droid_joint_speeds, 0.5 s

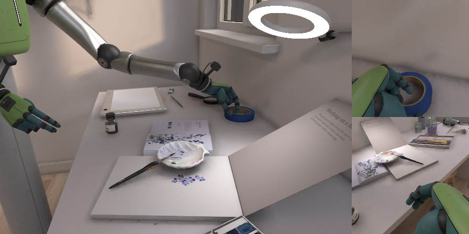R joints -28 29 -57 135 -55 -67 120, 245 -45 92, 41 53 -74, 79 -61 0, 58, tips 15 10 125, 24 83 126, 7 83 125, -10 40 66, -22 39 59. L joints 40 11 -22 49 -21 -49 100, 768 292 44, 51 -16 -84, -45 -89 -10, 23, tips 15 -21 124, 15 -73 125, 6 -43 74, -10 -40 66, -22 -39 60. Camera 788 -635 385, -24 90 -37, 97 24 -3

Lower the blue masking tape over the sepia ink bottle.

[0.00, 0.00, 0.00, 0.00, 0.00, 0.00, 0.00, 0.40, 0.000, 0.000, 0.000, 0.000, 0.000, 0.000, 0.000, 0.000, 0.000, 0.000, 0.000, 0.000, 0.000, 0.000, 0.000, 0.01, -0.02, -0.01, -0.10, -0.05, 0.07, 0.06, 0.76, 0.000, 0.000, 0.000, 0.000, 0.000, 0.000, 0.000, 0.000, 0.000, 0.000, 0.000, 0.000, 0.000, 0.000, 0.000]
